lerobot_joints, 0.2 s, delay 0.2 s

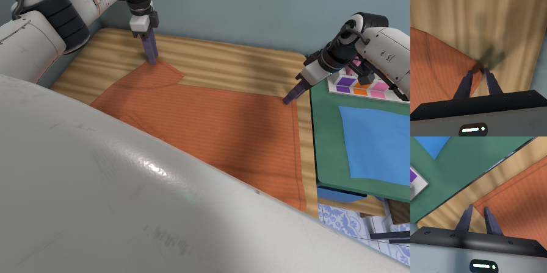R joints 81 -5 -98 25 -79 68 -36, 643 -14 822, 10 21 -97, -90 44 0, 34. L joints 74 38 -69 27 74 -84 104, 584 504 824, 0 1 -100, 90 44 0, 37. Torso joints 355. Base. Head 29 60. Camera 128 32 1307, 44 24 -87, 48 -88 0
{"right_j1.pos": 81.3, "right_j2.pos": -4.5, "right_j3.pos": -98.4, "right_j4.pos": 25.1, "right_j5.pos": -78.7, "right_j6.pos": 68.2, "right_j7.pos": -36.5, "right_grip.pos": 27, "left_j1.pos": 74.4, "left_j2.pos": 38.3, "left_j3.pos": -68.9, "left_j4.pos": 27.3, "left_j5.pos": 74.1, "left_j6.pos": -84.1, "left_j7.pos": 103.7, "left_grip.pos": 29, "t1.pos": 355.5, "forward.pos": 0.0, "left.pos": 0.0, "turn_left.pos": 0.0, "pan.pos": 28.6, "tilt.pos": 60.1}

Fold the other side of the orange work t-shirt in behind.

{"right_j1.pos": 81.1, "right_j2.pos": -4.6, "right_j3.pos": -98.4, "right_j4.pos": 24.9, "right_j5.pos": -78.7, "right_j6.pos": 68.2, "right_j7.pos": -36.6, "right_grip.pos": 27, "left_j1.pos": 74.2, "left_j2.pos": 37.3, "left_j3.pos": -68.8, "left_j4.pos": 25.5, "left_j5.pos": 74.0, "left_j6.pos": -83.6, "left_j7.pos": 102.8, "left_grip.pos": 29, "t1.pos": 355.5, "forward.pos": -0.1, "left.pos": 0.0, "turn_left.pos": 0.0, "pan.pos": 28.6, "tilt.pos": 60.1}
